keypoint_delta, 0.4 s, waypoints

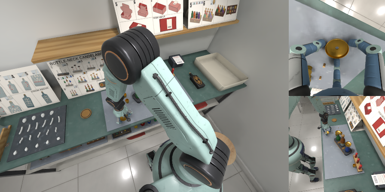R -154 721 286, 0 100 0, -98 0 -20, 62, tips 0 -39 146, 34 20 146, -34 19 147. Base. Head -20 57. Camera 746, 0 84 54, 100 0 0

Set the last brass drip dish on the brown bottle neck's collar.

R500501500480500495520500504t500506500i494496499m507496499
